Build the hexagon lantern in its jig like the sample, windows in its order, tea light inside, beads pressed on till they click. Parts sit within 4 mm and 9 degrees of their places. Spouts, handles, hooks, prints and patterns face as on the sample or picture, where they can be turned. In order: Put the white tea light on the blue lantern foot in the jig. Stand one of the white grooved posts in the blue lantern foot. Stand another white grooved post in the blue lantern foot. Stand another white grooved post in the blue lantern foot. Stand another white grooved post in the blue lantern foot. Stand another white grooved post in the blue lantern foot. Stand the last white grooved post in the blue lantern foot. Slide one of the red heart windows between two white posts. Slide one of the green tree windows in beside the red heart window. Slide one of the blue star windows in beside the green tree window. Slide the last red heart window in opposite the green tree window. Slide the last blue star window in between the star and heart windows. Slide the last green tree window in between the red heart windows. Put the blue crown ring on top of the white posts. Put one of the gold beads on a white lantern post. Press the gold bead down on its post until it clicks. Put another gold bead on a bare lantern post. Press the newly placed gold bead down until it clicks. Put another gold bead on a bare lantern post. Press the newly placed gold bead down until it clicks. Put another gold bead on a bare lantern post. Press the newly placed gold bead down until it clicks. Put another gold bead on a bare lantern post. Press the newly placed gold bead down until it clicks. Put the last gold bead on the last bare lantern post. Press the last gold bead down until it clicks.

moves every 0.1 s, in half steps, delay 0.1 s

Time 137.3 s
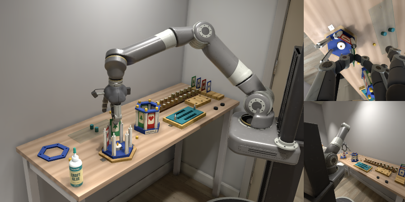C524 R467663557497599510468489594000t500488675i530594677m500508678r470595676e557571587

R500526500
hold
hold
R500502500
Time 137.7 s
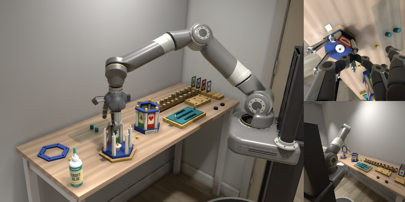C524 R467670557497599510468489594000t500488675i530594677m500508678r470595676e556573588

hold
Rt500506498m500492497
Rt500502499m500497499
Rt500499500m500501500
Rt500498500m500502500
Rt500497500m500503500
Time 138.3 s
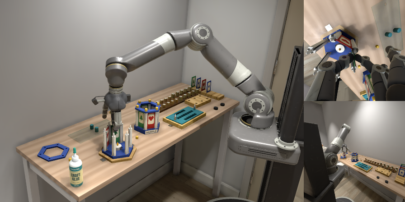C524 R467670557497599510468489594000t500487675i530594677m500510678r470595676e556573588

R500500500t500495500m500504500
Rt500493500i500515492m500507500r500515492
Rt500496501i500520488r500520489
Ri500521487r500519488
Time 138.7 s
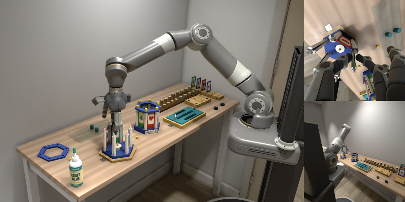C524 R467670557497599510468489594010t500482675i530602673m500515678r470602673e556573588

Ri500516489m500501500r500515489
Ri500511491r500511491
Rr500508494
Ri500504497r500505496
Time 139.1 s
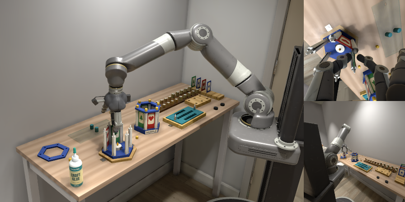C524 R467670557497599510468489594013t500481676i530621660m500517678r470621660e556573588

hold
hold
R500472500
R502444502
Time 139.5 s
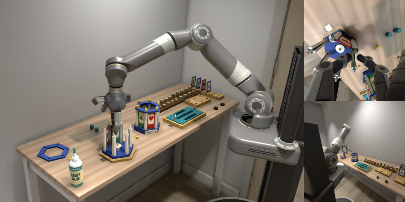C524 R467670557497599510468489594013t500481676i530625657m500517678r470623658e556573588

R509430509500492500500r500502498
R519430524500486500500e535470513
R537442549498480500500
R553458571498478498500
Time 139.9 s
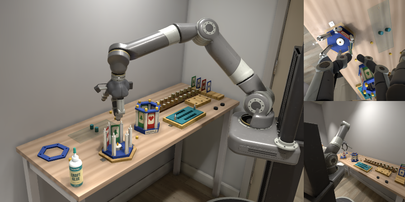C524 R470655561496599510461489591013t500481676i530624657m500517678r470623659e562567588

R563474582500478498500
R565486584500480498500e576464537
R567492584500484498500e576470535
R567496586500486498500
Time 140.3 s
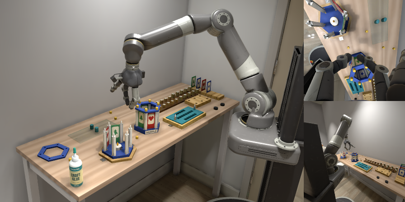C524 R484650579494599509446490584013t500481676i530624657m500517678r470623659e578558596

R567498586500486498500
R567500584500488498500
R567502586500490498500e566482513
R565504586500490498500e564486514
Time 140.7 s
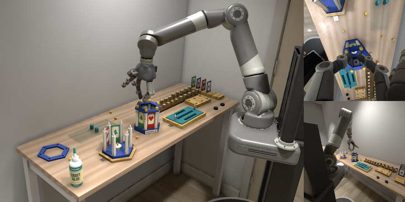C524 R499650598494600508438490578013t500481676i530624657m500517678r470623659e595551600

R565504586498490498500e559486506
R567504584500492500500e557488502
R567506584500492500500
R567506586500492498500
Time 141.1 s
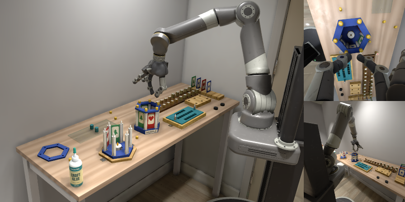C524 R513651616493600507433490573013t500481676i530624657m500517678r470623659e609548602

R567506586500494498500
R567508584500494500500e543498508
R567508584500494500500e542502514
R567508586500496498500e538506514
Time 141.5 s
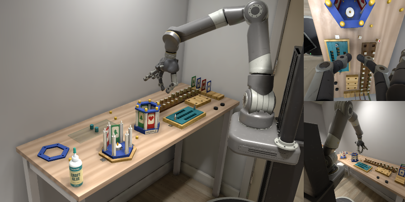C524 R528652635493600506428491569013t500481676i530624657m500517678r470623659e619547602

R567510584502496498500e534508515
R567510584502496500500e534508517
R567508584e532510519
R567510584500498498500e530514523
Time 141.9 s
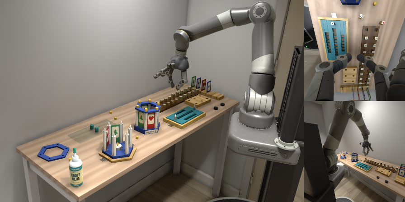C524 R543654654493600506426491567013t500481676i530624657m500517678r470623659e628549606

R567510584e531516525
R567510584e531518525
R569512584e531518527
R567512584e529520529
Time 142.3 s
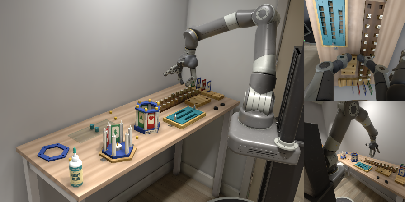C524 R558656673493600505426491566013t500481676i530624657m500517678r470623659e635552612

R567512584e527524529
R567512582e527526529
R569512582e525528530
R569512584e523530532
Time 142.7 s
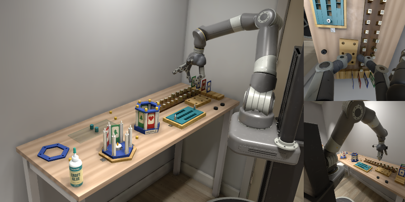C524 R573659691493600505426492566013t500481676i530624657m500517678r470623659e641558619

R567512584e522532534
R567514582e520534534
R569516582e518538534
R567516582e514540535
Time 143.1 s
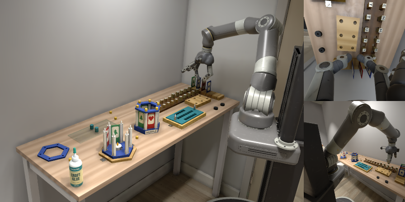C524 R588662709493600505426492566013t500481676i530624657m500517678r470623659e646565627

R564516578e512542535
R562516572e509542533
R550516555
R532514535
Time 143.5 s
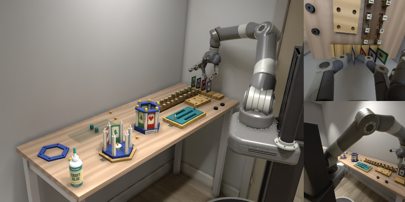C524 R602666726493600505426492566013t500481676i530624657m500517678r470623659e649575635

R514508517
hold
hold
hold
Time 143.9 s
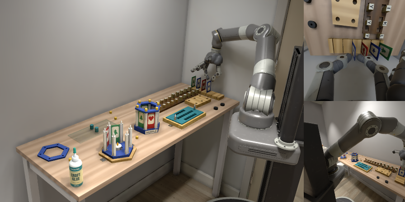C524 R605667729494600505426492566013t500481676i530624657m500517678r470623659e649578637

R500498500
hold
R500508500
R498524502
R498534502
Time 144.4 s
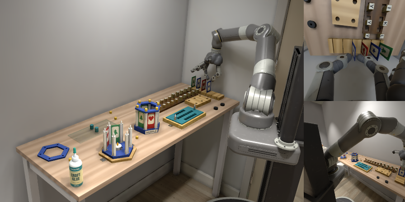C524 R605669729494600506426491566013t500481676i530624657m500517678r470623659e649578637

R500532500
R500522498
hold
hold
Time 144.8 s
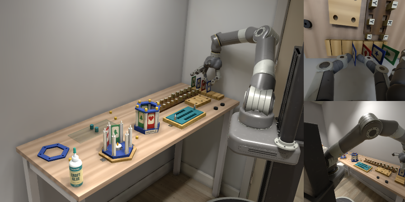C524 R604675730494600506426492566013t500481676i530624657m500517678r470623659e649581639

hold
Rt500506500m500494500r500502498
hold
Rt500506500m500494500
Rt500506500m500494500
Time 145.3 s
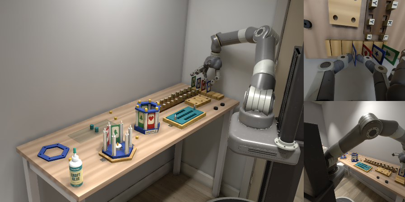C524 R604674730494600506426491566006t500484676i530624657m500513679r470622659e649581639

Rt500502499m500498499
Rt500504498i500497502m500493497r500501499
Rt500505497i500493506m500492496r500497503
Rt500505498i500493506r500494505
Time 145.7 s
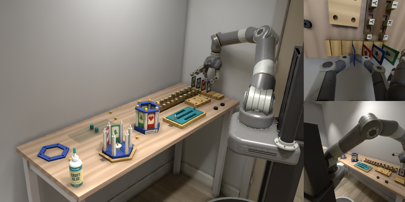C524 R604674730494600506426491566000t500488676i530622659m500509678r470621660e649581639

Ri500492506r500493505
R500494500t500507498i500492506m500490496r500493505
R500480500t500507497i500492506m500489495r500493505
R500470500i500492505r500492505
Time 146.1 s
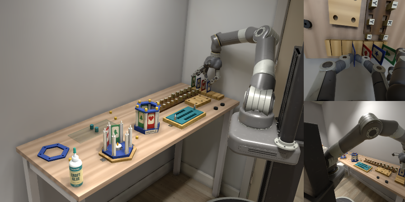C524 R604674730494600506426491566000t500488676i530614665m500509678r470614666e649580639

R500464498i500492505r500492505
R495466492500502500500i500493504r500493504e501488490
R484468482500508500500i500492504r500493504
R468470463498514498500r500494503
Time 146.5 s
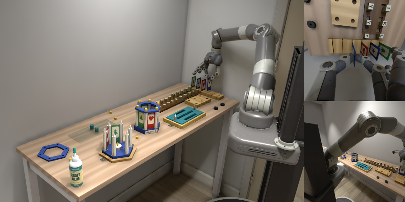C524 R604666729494600506427491568000t500489675i530604672m500509678r470604672e649576636

R450466441498520498500i500494503r500495502
R438466428498522498500i500495502r500496502
R438466422498522498500r500496502e482452460
R436470422498522500500
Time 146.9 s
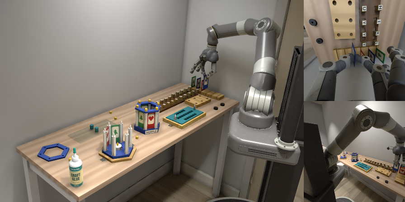C524 R594660717496600506436493577000t500489675i530597675m500509678r470598675e645568630

R436472422498520500500
R431474418498520498500
R431474418498520498500e470466461
R436476420498520500500
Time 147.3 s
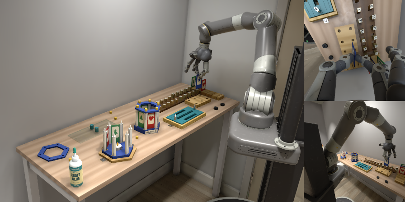C524 R580654700498600506449494586000t500489675i530595676m500509678r470596676e639558620

R436476420496520500500
R433478418498520498500
R433478418498520498500e470476463
R435478418498520500500e475480466
